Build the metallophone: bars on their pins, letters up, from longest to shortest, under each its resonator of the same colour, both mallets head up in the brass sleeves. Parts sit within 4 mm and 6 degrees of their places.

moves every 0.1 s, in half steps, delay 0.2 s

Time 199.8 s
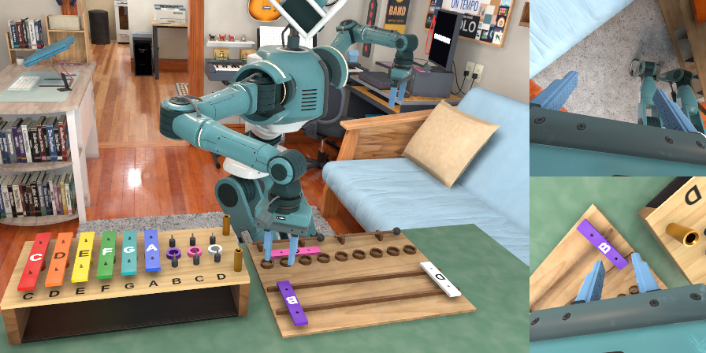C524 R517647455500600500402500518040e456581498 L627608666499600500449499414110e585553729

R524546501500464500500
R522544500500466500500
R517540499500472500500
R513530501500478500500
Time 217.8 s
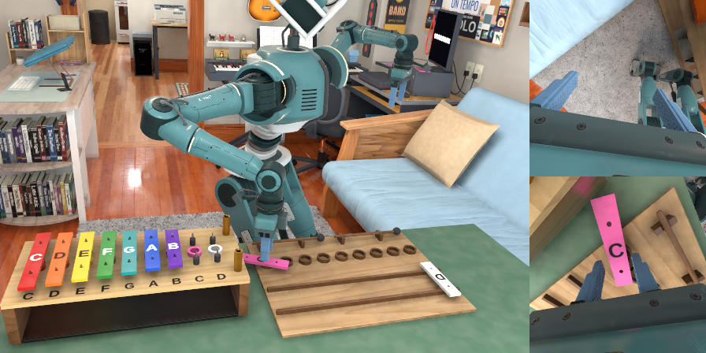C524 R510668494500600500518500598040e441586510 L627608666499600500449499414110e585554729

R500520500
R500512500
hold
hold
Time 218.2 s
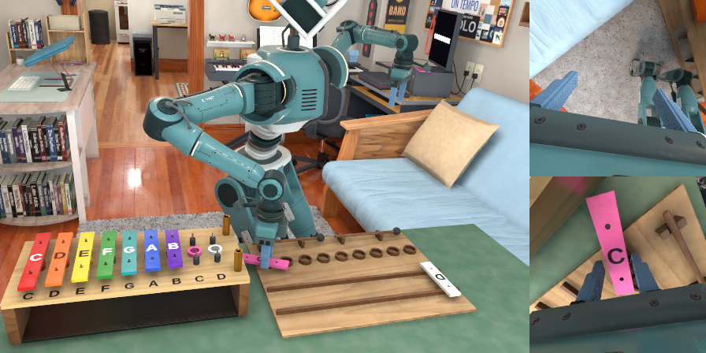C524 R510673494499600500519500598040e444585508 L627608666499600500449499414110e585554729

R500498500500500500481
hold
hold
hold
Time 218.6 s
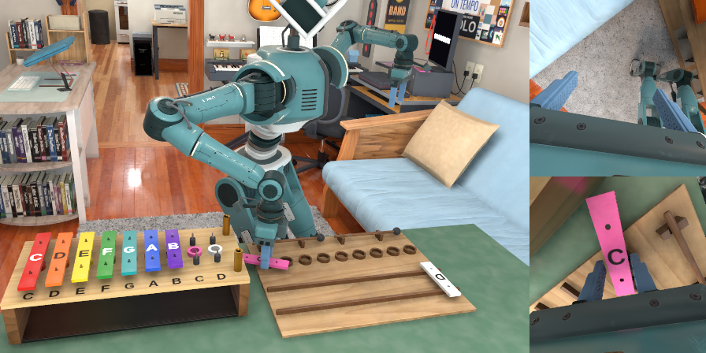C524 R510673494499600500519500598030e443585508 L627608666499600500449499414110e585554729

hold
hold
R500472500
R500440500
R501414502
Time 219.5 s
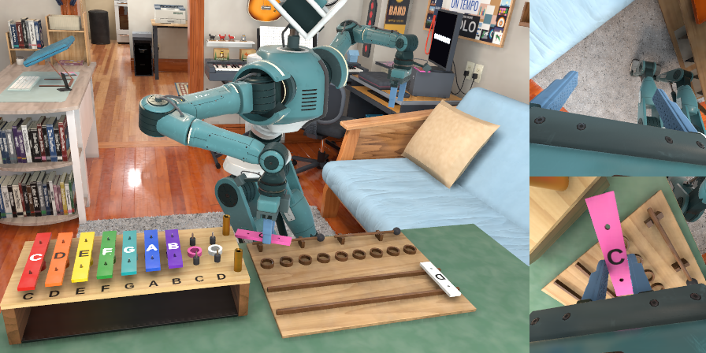C524 R510649494500600500519500598029e438585515 L627608666499600500449499414110e585554729

R476430484501518502500e488510514
R462460473503528501500
R453486466502534499500
R448498465500536500500
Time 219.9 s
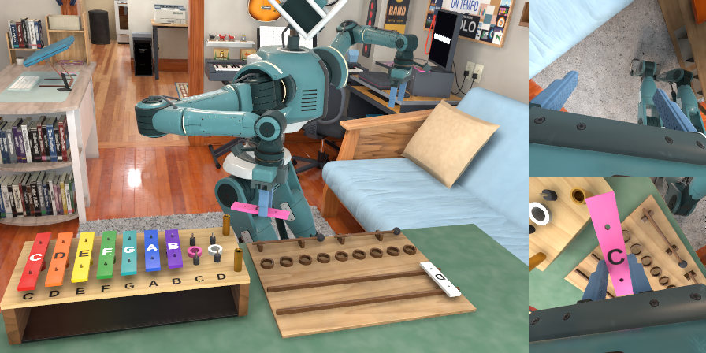C524 R505634490500600500532500595029e435588519 L627608666499600500449499414110e585554729

R448500464498538501500
R449500463499538503500e489506520
R450500465501538502500e492510517
R450500465500536500500
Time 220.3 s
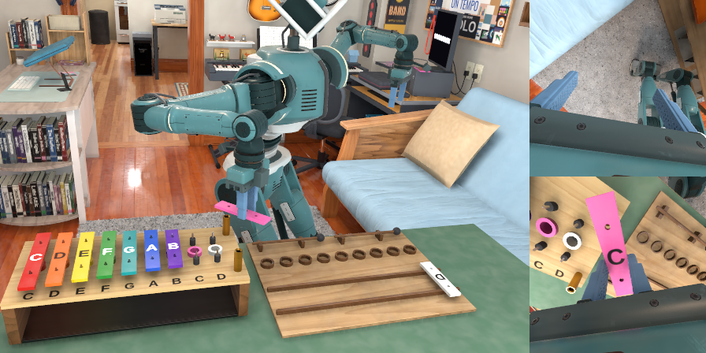C524 R493633482500600500557500582029e431588524 L627608666499600500449499414110e585554729

R450500465498536501500
R448500465498536501500
R449502463500536500500
R450506465500538500500e498504505
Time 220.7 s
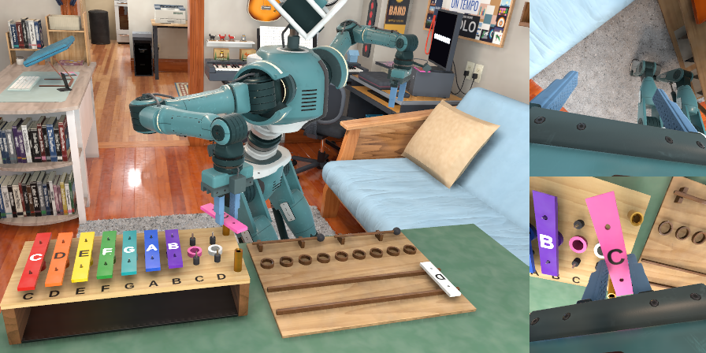C524 R482633474500600500578500562029e429588528 L627608666499600500449499414110e585554729

R451512466500536500500e498506505
R457518470500534500500e498506505
R466524475498530501500e499502503
R478526483499524503500e499504503
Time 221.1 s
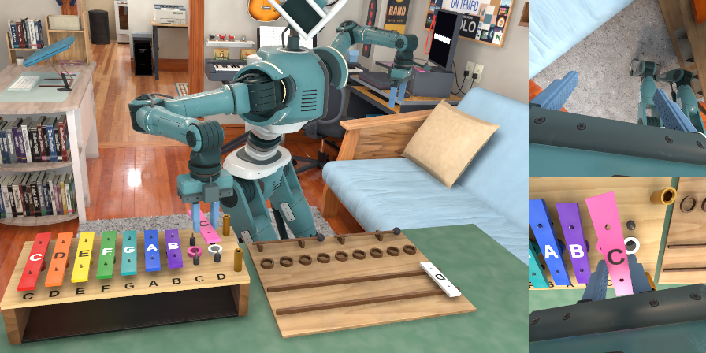C524 R471636467500600500592500538029e429589529 L627608666499600500449499414110e585554729

R491522493501516502500
R497512497500508500500
hold
hold
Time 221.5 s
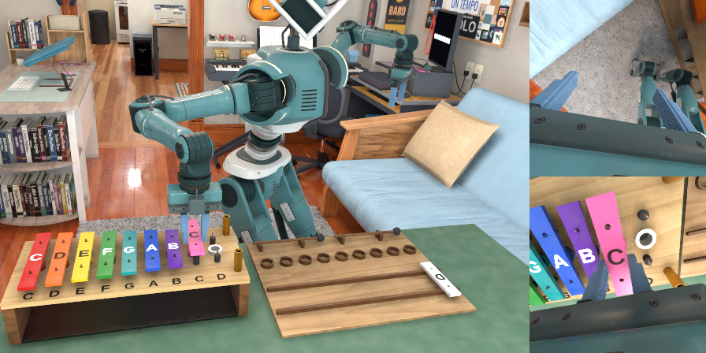C524 R468641464499600500597501525029e429590529 L627608666499600500449499414110e585554729

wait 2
R503502501
R503508503
R503514501
R500518500
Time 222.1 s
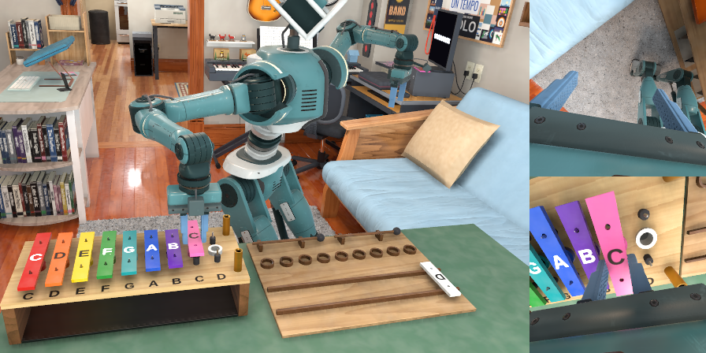C524 R468641465499600500597501526029e429590529 L627608666499600500449499414110e585554729

R500520500
R500520500
R500512500
hold
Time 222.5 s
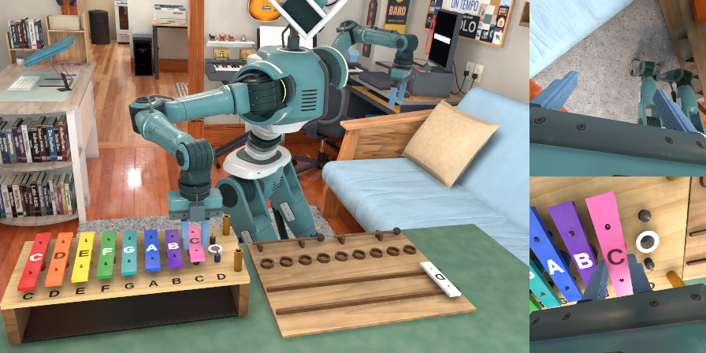C524 R468645465499600500597501526029e429590529 L627608666499600500449499414110e585554729

hold
R501500502500500500510
R500500500500500500507
hold
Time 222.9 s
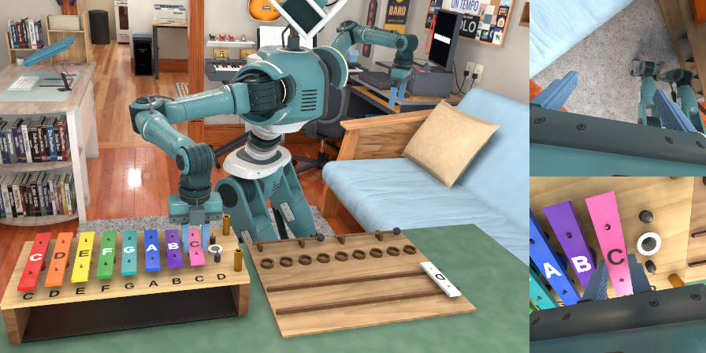C524 R468646465499600500597501526032e429590529 L627608666499600500449499414110e585554729

hold
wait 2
R501472502e500500500
R510446502e501498497
R545450505e509498481
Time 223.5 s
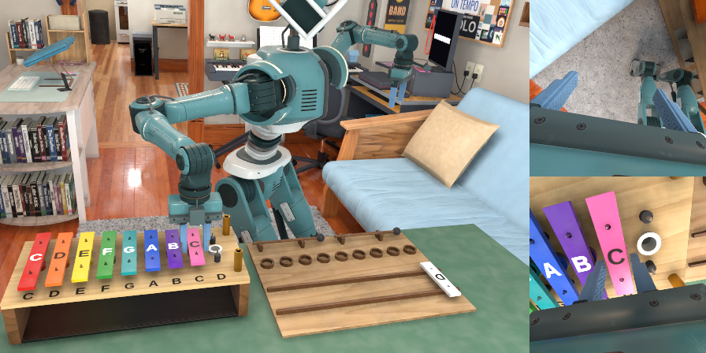C524 R468646465499600500597501526036e429590529 L627608666499600500449499414110e585554729

R582468509500500500504
R599482512
R604488515
R606496514e540492442
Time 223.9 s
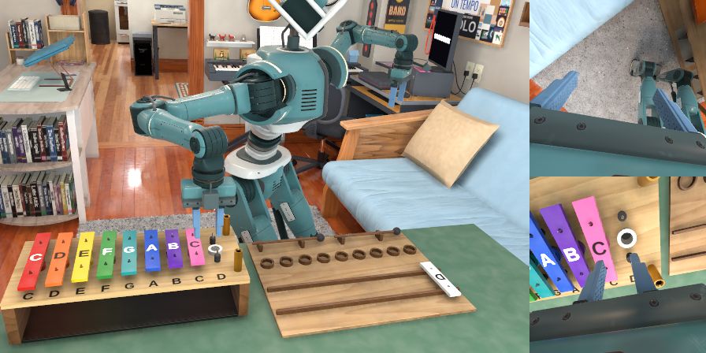C524 R481636466499600499597501526040e433589522 L627608666499600500449499414110e585554729

R604502515e545494442
R604508515
R604514515
R603518513
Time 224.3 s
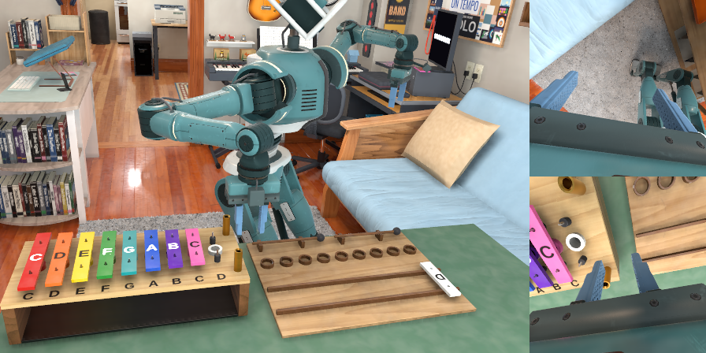C524 R504636470499600500597501526040e443586509 L627608666499600500449499414110e585554729

R602522511
R601524513
R601522513
R601522513
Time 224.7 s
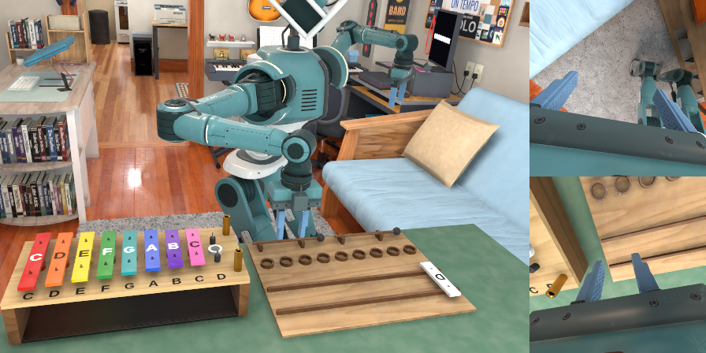C524 R527641473499600500597501526040e459582496 L627608666499600500449499414110e585554729

R603522513
R603522513
R603522513e599490477
R601522513e600492484
